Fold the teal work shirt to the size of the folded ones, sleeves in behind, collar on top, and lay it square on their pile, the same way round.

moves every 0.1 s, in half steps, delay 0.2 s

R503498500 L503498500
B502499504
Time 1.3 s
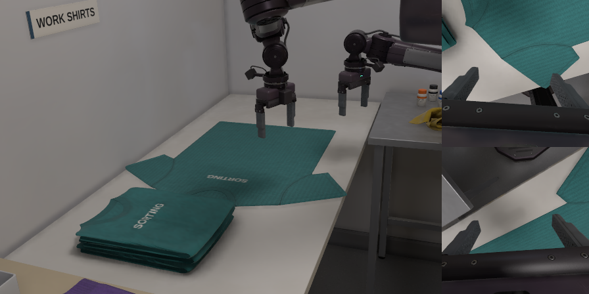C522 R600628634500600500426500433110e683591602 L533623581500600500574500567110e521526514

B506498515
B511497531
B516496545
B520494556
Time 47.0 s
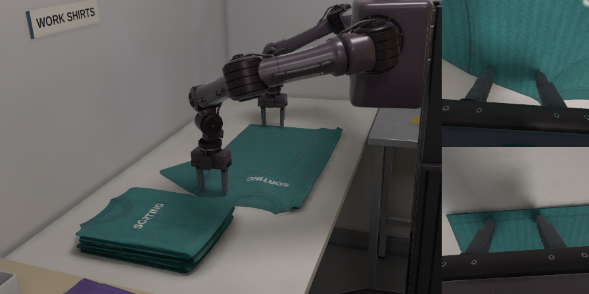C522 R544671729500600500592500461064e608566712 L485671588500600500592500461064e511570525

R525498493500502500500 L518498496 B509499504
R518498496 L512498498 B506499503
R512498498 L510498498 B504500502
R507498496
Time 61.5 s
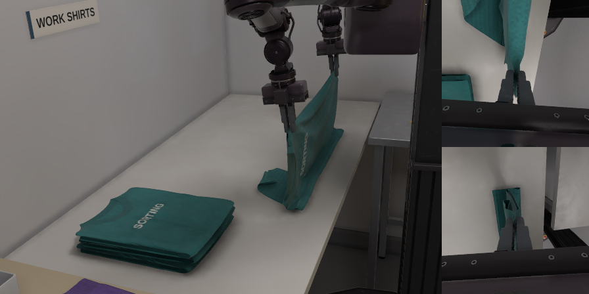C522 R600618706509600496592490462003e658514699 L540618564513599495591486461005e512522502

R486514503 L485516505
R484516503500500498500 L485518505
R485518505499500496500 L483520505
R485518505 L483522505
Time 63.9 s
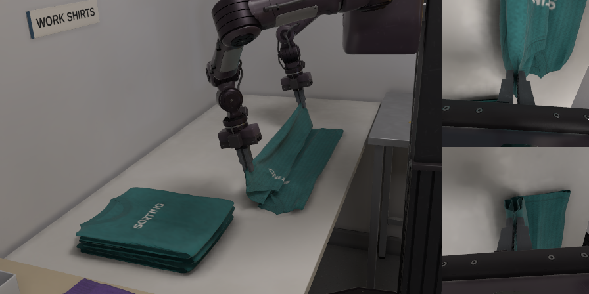C522 R572651718521597491590477462003e614535714 L511651576522597491590477462005e507538523

R477520509499500496500 L477522509497500496500e502510538
R477520507499500496500e445520489 L477520509e500510541
R477520507499500496500 L477518507499500496500
R475518509499500496500 L479518506499500496500
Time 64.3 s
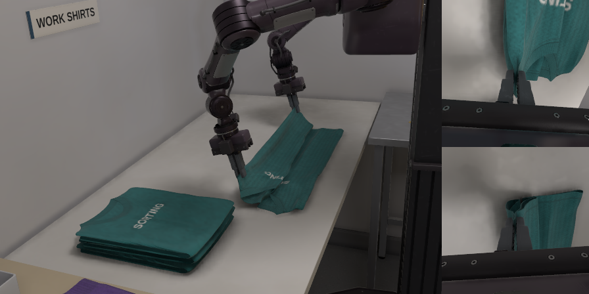C522 R566656720524596490589474462003e606540713 L506656578524596490589474463005e507541530

R479516508499498496500 L479518506
R479516506499500496500 L479518506498500498500
R481516506499500496500 L481516506499500496500
R483514505 L483516505499500496500
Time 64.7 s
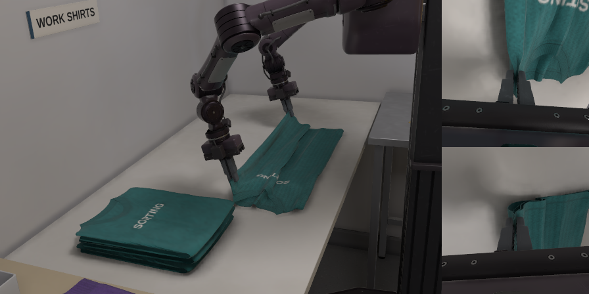C522 R561660723527596489588471463003e595544710 L501660581526596489588471463005e508544537

R483514505500500498500 L483514505
R483514505499500496500 L483514505498500498500
R485512505 L482512504
R487510505500500498500 L485512505500500498500
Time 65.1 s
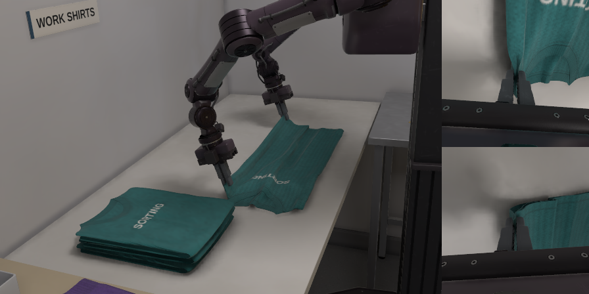C522 R556665724529595488587468463003e587549706 L496664582529595488588469463005e510548544

R487510505500500498500 L486510503
R488508502500500498500 L488508502500500498500
R490504500 L492508502e532536549
R496500499 Le525528534
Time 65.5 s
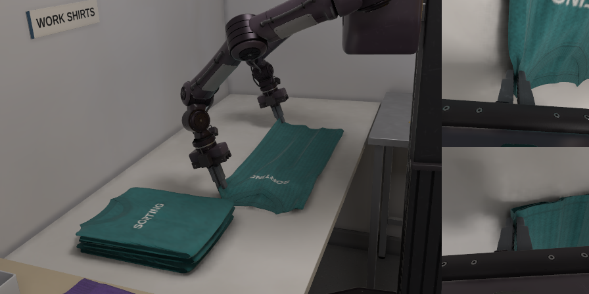C522 R552668726531594487587466464003e577554699 L492667584530594488587467463005e514552552

L504498497
hold
hold
hold
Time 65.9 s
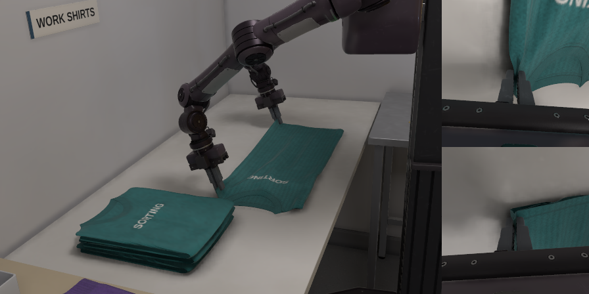C522 R551669727531594487587466464003e572558693 L491668585531594488587467464005e518556558

L505496495500500498500
hold
hold
hold
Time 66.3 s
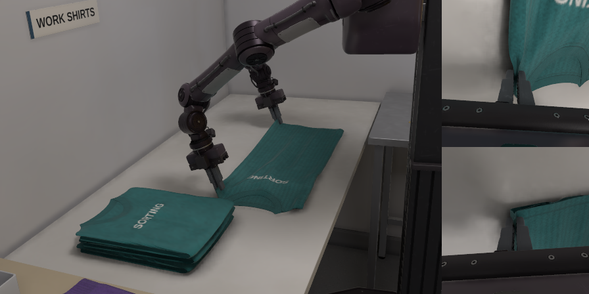C522 R551669727531594487587466464003e572558693 L491668585532594487587466464005e518557559

R505494493
hold
hold
hold
R505494495500500500528 L505496495500500500527
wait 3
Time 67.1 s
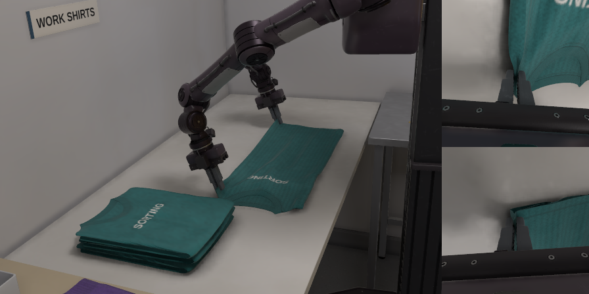C522 R551669727531594487587466464003e572558693 L491668585532594487587466464005e519557559

hold
hold
hold
hold
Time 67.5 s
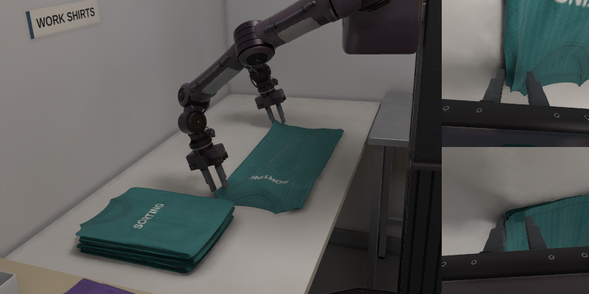C522 R551669727531594487587466464031e572558693 L491668585532594487587466464032e519557559

hold
R502494500500500502500 L498496492501500504500
R499492506503500505504 L492494489501500506504
R498488509504500509500 L487490486504500507500
R494484511504500511500 L486486491506502511500
R493480514507500515500 L484482491507500515500
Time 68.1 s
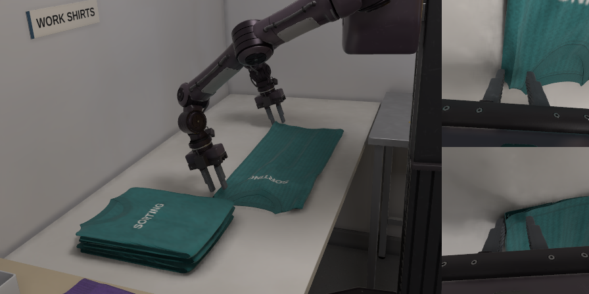C522 R550668728530595488587468463031e573557694 L489668584529595487587468464032e517556557

R493474514507500517500 L484478491507500517500
R493470514507500517500 L484474491507500517500
R494470509505500517505 L489470494507500515504
R498468502505500515500 L495468497507500513500
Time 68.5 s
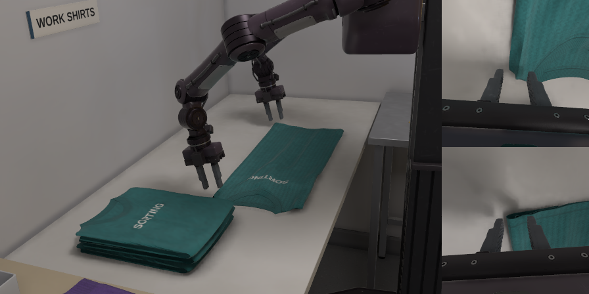C522 R548665732521597491590477462035e584550704 L485665583521597491590477462036e511550544

R502466498505500513505 L502466500507500513506e489470464
R505464493504500511500 L507466496504500511500
R510464490504500509507 L511466496504500509506
R511464485504500507500 L516466499504500507500
